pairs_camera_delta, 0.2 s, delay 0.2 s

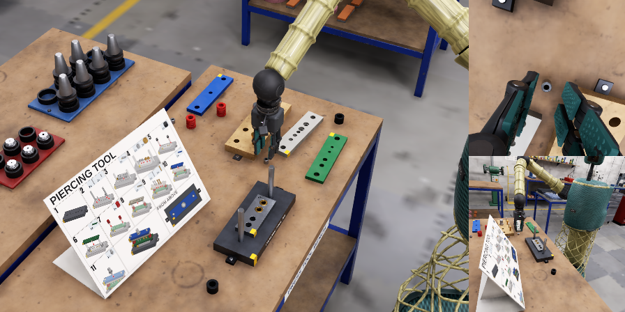R 95 -25 1961, 1 73 68, -88 -32 35, 32. Base. Camera 1387, 0 -73 -68

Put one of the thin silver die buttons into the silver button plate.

position x=+0 y=+12 z=+11 rotation rx=+0.1 ry=+0.0 rz=+0.0 grip=-2 | base forward=+0 left=+0 turn_left=+0.0
